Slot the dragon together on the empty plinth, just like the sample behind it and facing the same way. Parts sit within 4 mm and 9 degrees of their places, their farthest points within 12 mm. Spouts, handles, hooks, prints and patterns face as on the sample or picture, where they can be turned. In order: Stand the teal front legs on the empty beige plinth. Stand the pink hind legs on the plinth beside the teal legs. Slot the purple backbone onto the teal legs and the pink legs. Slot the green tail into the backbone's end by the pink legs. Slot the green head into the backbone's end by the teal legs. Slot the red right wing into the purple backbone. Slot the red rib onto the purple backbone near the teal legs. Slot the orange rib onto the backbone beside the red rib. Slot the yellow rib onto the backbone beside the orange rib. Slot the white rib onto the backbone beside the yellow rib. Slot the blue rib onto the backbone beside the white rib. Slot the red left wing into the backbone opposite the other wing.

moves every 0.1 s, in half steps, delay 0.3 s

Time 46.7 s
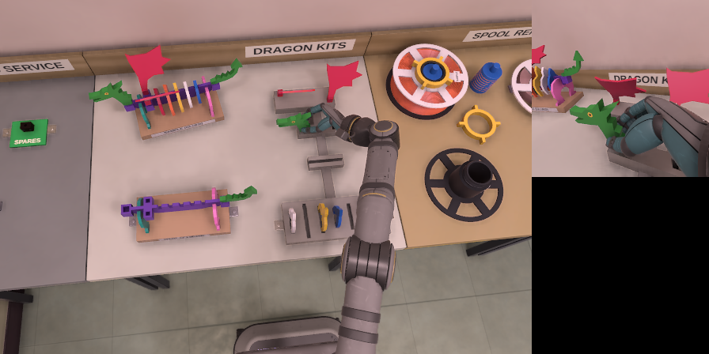C570 R530732373424564491489500599009t513528604i518549605m503550605e550683279

R487448492
R472440483
R444444467e455410475
R419454451
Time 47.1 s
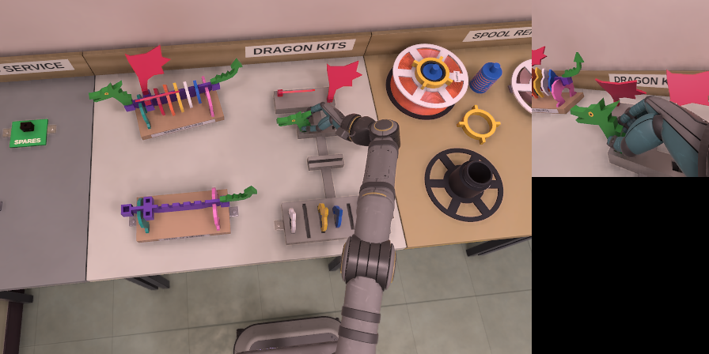C570 R530730373424564491489500599007t513529604i517549605m503550605e550682279

R400462440500500502500
R393468435
R391472433498500502500
R389472433
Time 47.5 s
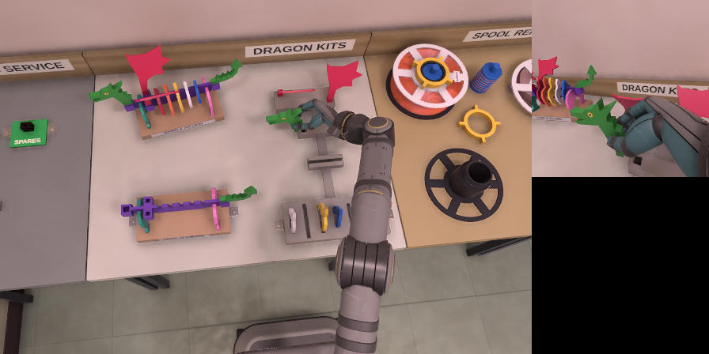C570 R522721368424564492489500599007t513529604i517549605m503550605e544667275

R391472433
R391472433498500500500
R391472433
R391472435
